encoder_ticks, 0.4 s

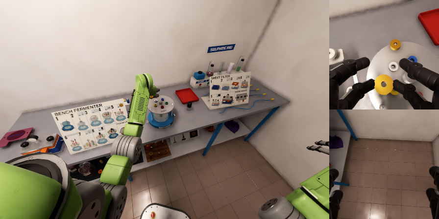R joints 49 -4 74 67 130 128 -132, 424 -612 1119, 33 -47 -82, -82 -57 0, 126, tips 18 -74 147, 18 74 147, -18 74 147, -18 -74 147. L joints 2 12 66 44 145 99 -114, 726 244 1091, 63 11 -77, 18 -98 0, 42, tips 18 29 147, 18 -29 147, -18 -19 146, -18 19 146. Torso joints 730. Base. Camera 114 16 1580, 69 15 -70, 21 -98 0
2604,2008,2890,2808,3533,3508,552,126,18,-74,147,18,74,147,-18,74,147,-18,-74,147,2074,2189,2798,2546,3693,3178,754,42,18,29,147,18,-29,147,-18,-19,146,-18,19,146,730,0,0,2048

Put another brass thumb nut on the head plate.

2604,2008,2891,2808,3533,3509,551,126,18,-74,147,18,74,147,-18,74,147,-18,-74,147,2073,2079,2852,2619,3683,3199,744,41,18,29,146,18,-29,146,-18,-3,141,-18,4,140,730,0,0,2048
